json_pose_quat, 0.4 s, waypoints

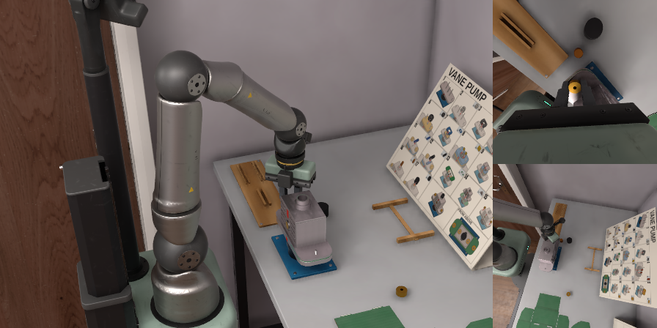R 335 151 946, 0 0 -100, 78 -62 0, 22. Base. Camera -107 -1229 1993, 20 82 -54, 96 -27 -5
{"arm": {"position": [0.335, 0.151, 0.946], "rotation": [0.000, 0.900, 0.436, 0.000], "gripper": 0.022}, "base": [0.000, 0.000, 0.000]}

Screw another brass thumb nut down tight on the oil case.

{"arm": {"position": [0.334, 0.151, 0.946], "rotation": [0.002, 0.899, 0.437, 0.003], "gripper": 0.037}, "base": [0.000, -0.001, 0.000]}
